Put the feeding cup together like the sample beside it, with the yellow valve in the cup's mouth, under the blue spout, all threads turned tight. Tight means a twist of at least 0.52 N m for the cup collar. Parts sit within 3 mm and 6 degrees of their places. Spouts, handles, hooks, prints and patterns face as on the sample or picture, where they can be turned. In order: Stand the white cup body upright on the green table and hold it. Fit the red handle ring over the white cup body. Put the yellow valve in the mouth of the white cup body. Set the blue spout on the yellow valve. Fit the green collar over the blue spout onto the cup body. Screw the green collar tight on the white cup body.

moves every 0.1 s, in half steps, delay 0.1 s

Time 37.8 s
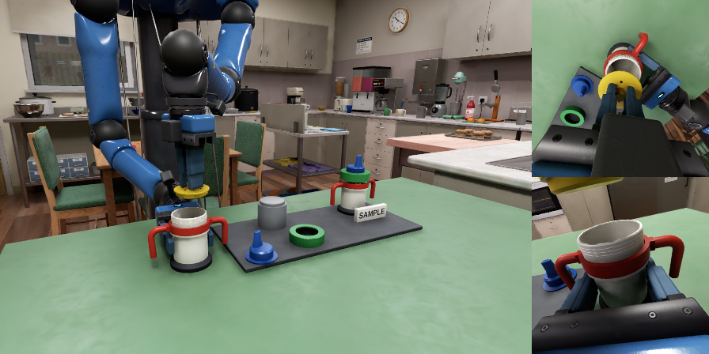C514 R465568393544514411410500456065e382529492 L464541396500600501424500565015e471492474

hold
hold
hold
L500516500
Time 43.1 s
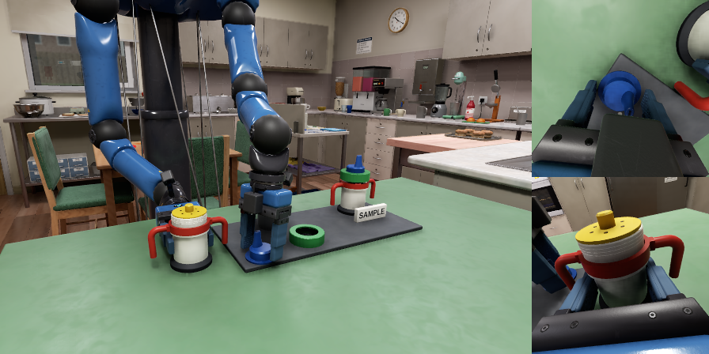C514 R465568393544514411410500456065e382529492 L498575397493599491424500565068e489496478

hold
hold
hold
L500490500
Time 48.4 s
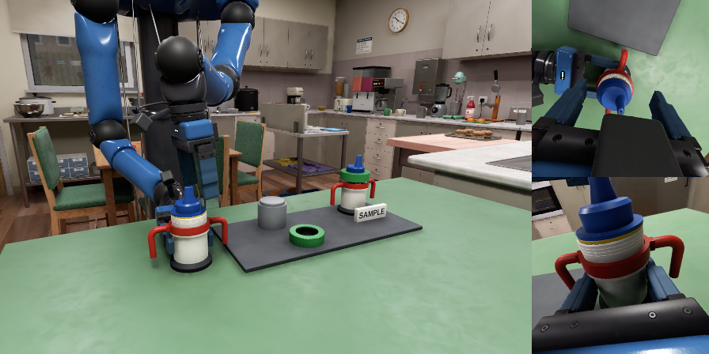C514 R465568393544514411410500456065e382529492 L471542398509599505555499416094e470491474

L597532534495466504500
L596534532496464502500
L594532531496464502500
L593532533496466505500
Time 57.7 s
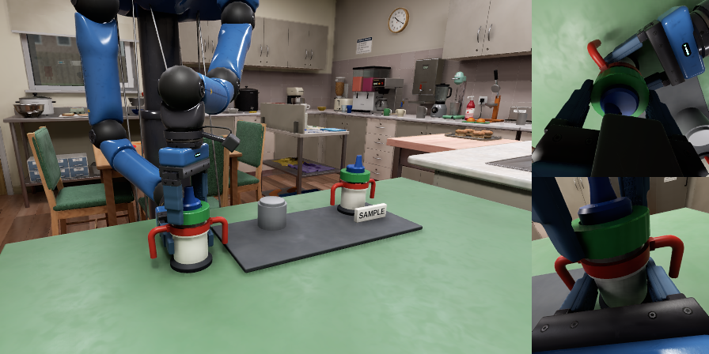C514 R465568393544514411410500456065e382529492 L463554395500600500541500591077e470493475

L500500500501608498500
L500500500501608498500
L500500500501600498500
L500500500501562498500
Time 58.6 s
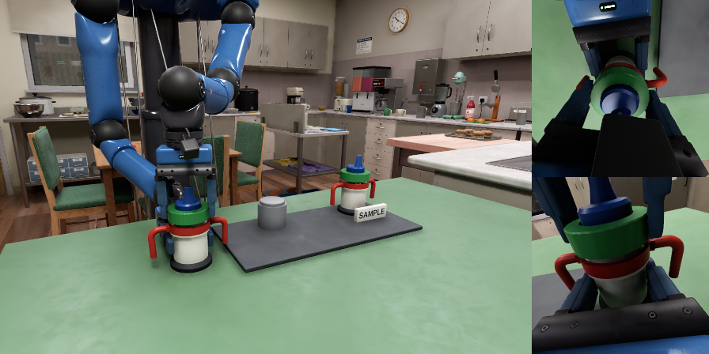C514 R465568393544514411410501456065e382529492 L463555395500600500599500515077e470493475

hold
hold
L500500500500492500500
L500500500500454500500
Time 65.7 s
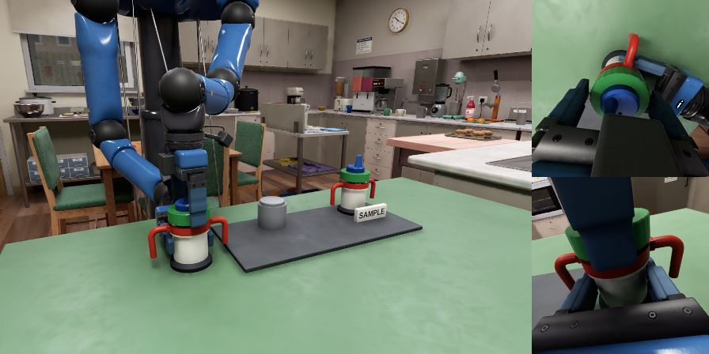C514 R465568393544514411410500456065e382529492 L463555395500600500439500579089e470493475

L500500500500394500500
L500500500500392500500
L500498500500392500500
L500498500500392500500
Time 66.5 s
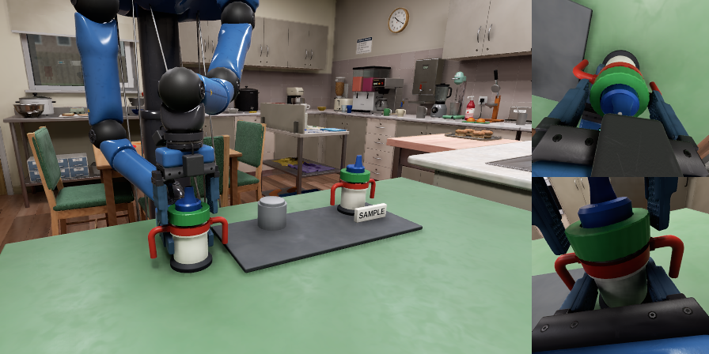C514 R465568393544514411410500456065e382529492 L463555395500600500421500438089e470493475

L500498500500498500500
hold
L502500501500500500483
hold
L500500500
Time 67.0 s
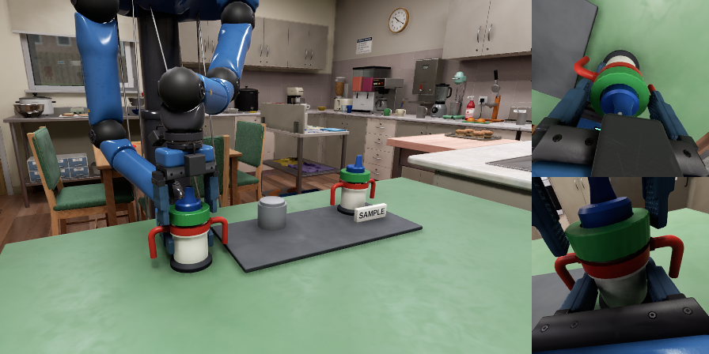C514 R465568393544514411410500456065e382529492 L463555395500600500424500435089e470493475

hold
hold
hold
L500500500500508500500
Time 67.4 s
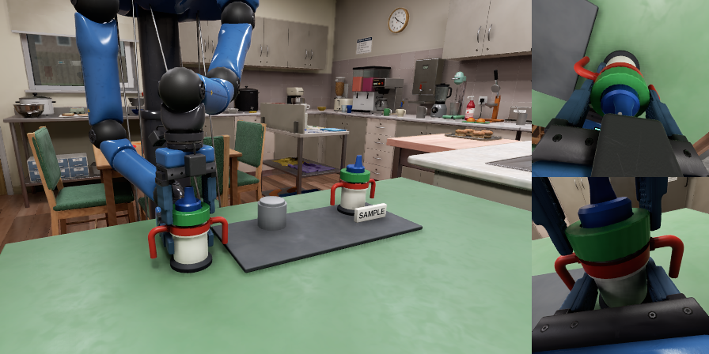C514 R465568393544514411410500456065e382529492 L463555395500600500424500435077e470493475

L500500500500544500494
L500500500500582500500
L500500500500600500500
L500500500500602500500
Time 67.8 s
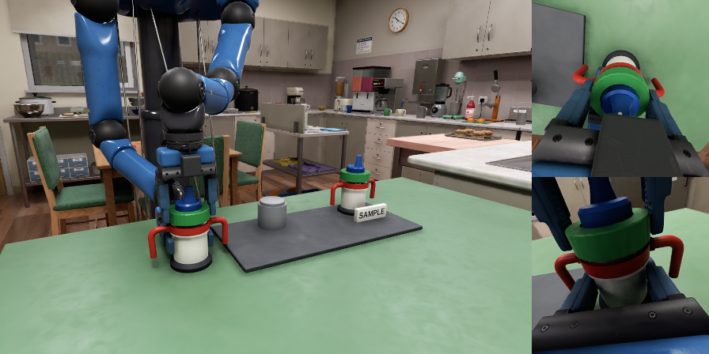C514 R465568393544514411410500456065e382529492 L463555395500600500407500463077e470493475

L500500500500602500500
L500500500500604500500
L500500500502604501500
L500500500502602501500
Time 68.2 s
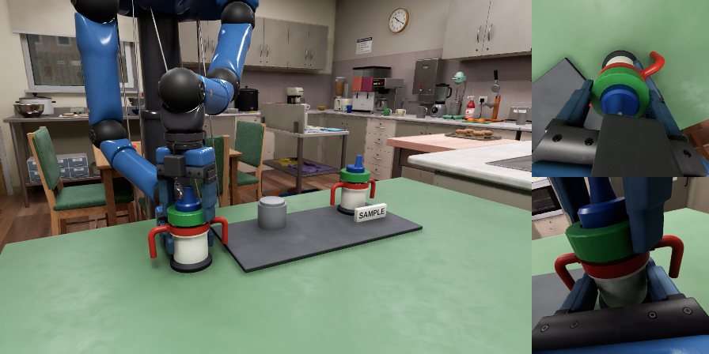C514 R465568393544514411410500456065e382529492 L463555395500600500408500540077e470493475

L499500502500602500500
L499500502501602498500
L500500500503602500500
L502500501503604500500
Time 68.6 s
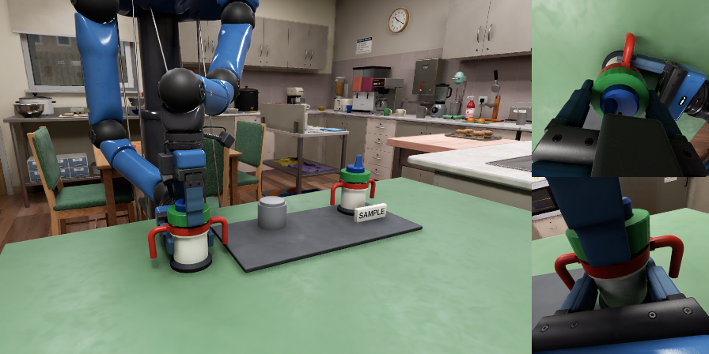C514 R465568393544514411410500456065e382529492 L463555395500600500463501593077e470493475

L502500501501604498500
L502500501501600498500
L502500501501588498500
L502500501501574498500
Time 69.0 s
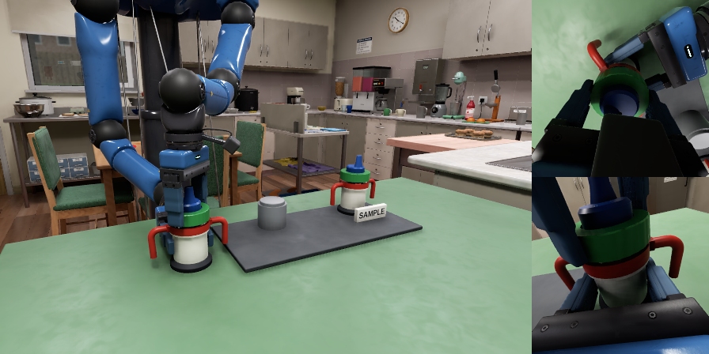C514 R465568393544514411410500456065e382529492 L463555395500600499539501592077e470493475

L500500500501554498500
L500500500501540498500
L500500500501528498500
L500500500501522498500
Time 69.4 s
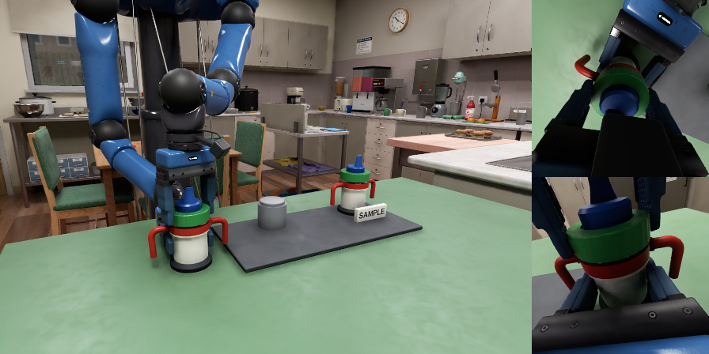C514 R465568393543514411410500456065e382529492 L463556395500600500574501567077e470493475

L500500500501518498500
L500500500501516498500
hold
hold
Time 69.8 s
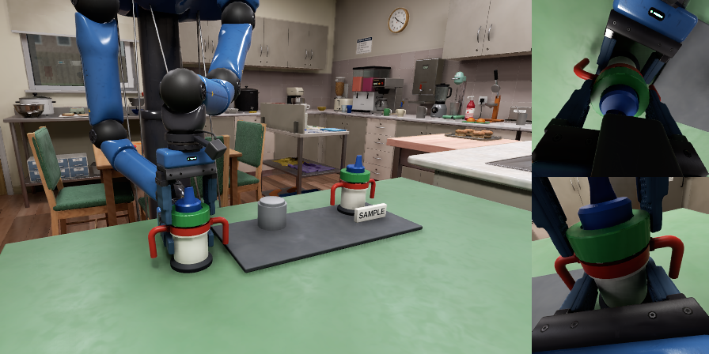C514 R465568393541514410409500458065e383529491 L463556395500600500581501559077e470493475

L500500500501504498517
L500496500501502498500
L500482500501502498500
L500462500
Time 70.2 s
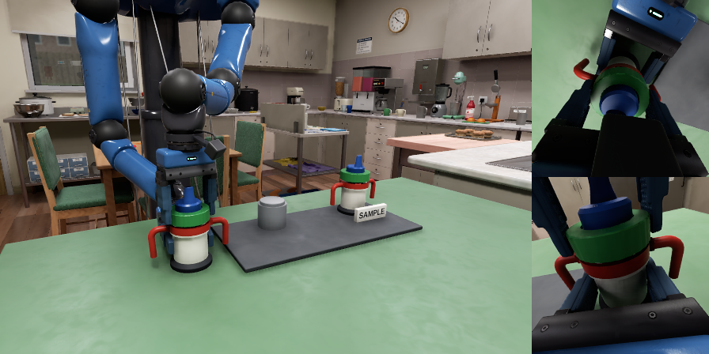C514 R465568393542514410410500457065e383529492 L463555395500600500581501559081e470493475

L499436502
L499414502
L500404500
L500410500
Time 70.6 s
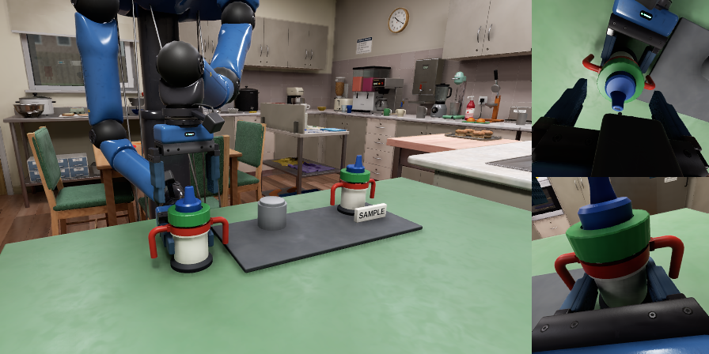C514 R465568393544514411410500456065e382529492 L463542395500600500581500558094e470493475

L500428500
L500452500
L500478500
L500494500
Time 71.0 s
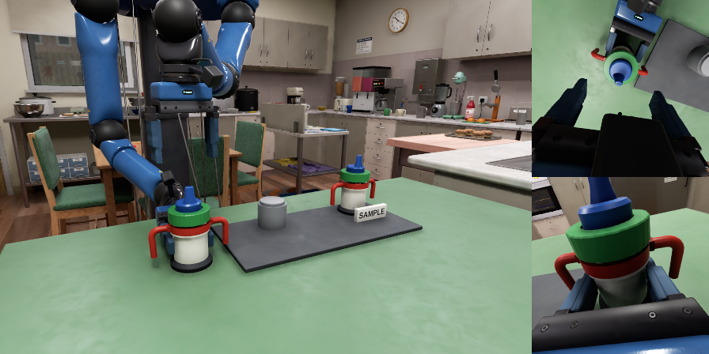C514 R465568393544514411410500456065e382529492 L463526395500600500581500558094e470489472

hold
hold
R499500502500500500515
hold
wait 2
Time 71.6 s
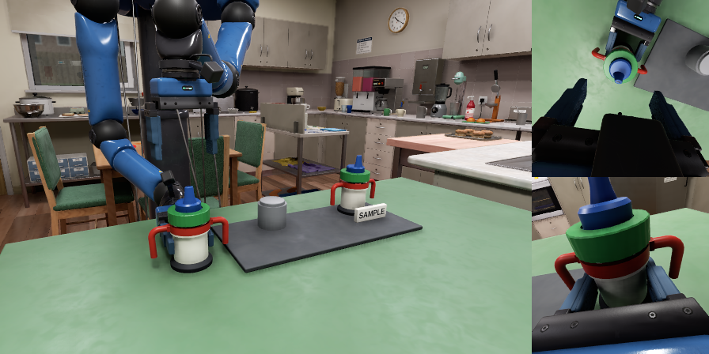C514 R465568393544514411410500456071e382529492 L463526395500600500581500558094e470489472

hold
hold
R497498508
R490494523
R480490543
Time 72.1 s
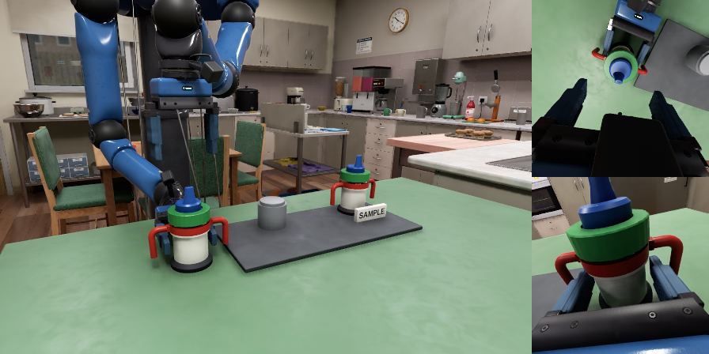C514 R464568393544514411410500456080e382529492 L463526395500600500581500558094e470489472

R469486561
R462484574 L499498502
R462484577
R468486566
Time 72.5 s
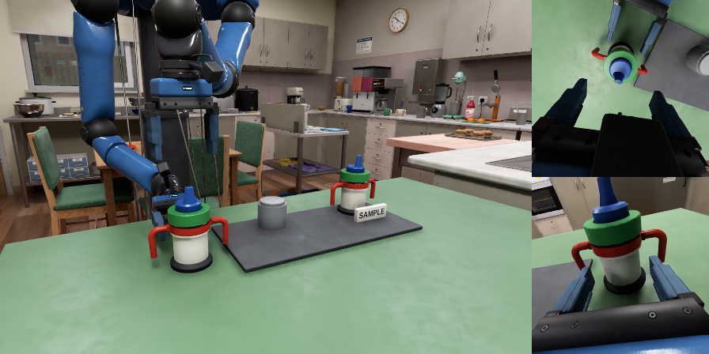C514 R458566406544514411410500456080e371527499 L463526395500600500581500558094e470489472

R475490549
R486494529
hold
hold
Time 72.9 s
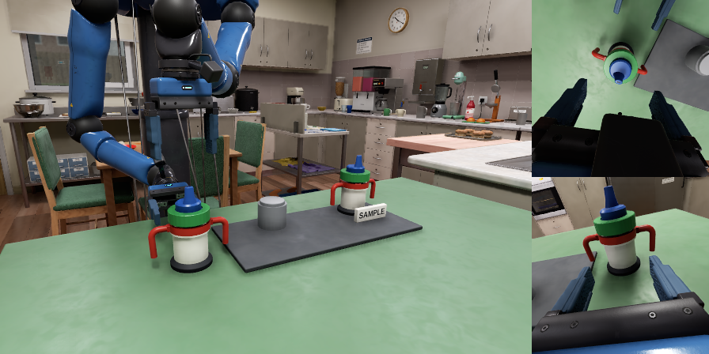C514 R453564417544514411410500456080e360524501 L463525395500600500581500558094e470489472

hold
hold
hold
hold
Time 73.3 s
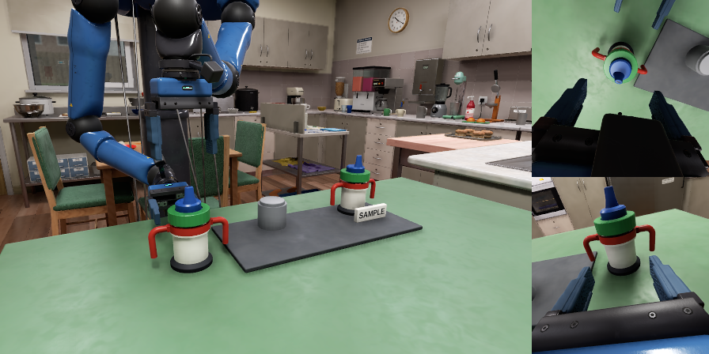C514 R452564417544514411410500456080e360524501 L463526395500600500581500558094e470489472

hold
hold
hold
hold
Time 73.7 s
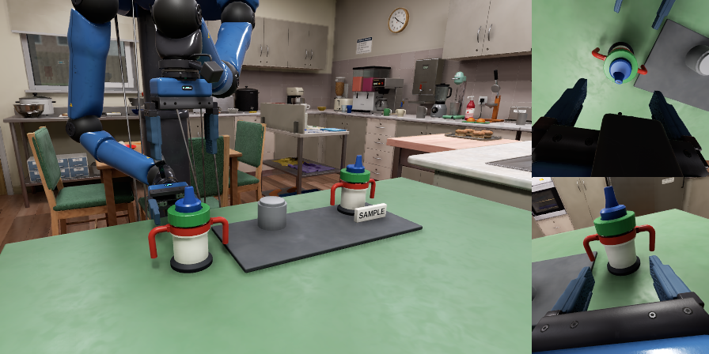C514 R452564417544514411410500456080e360524501 L463526395500600500581500558094e470489472

hold
hold
hold
hold
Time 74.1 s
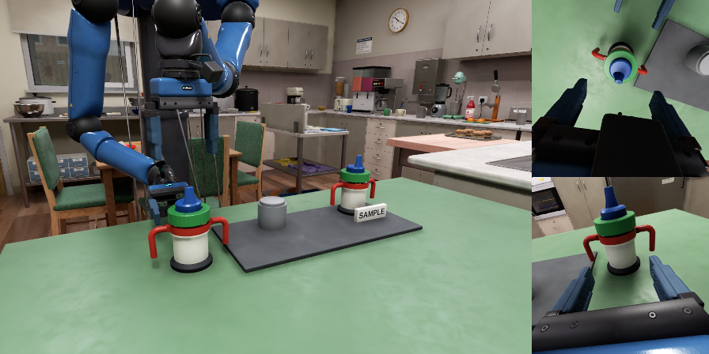C514 R452564417544514411410500456080e360524501 L463526395500600500581500558094e470489472

done
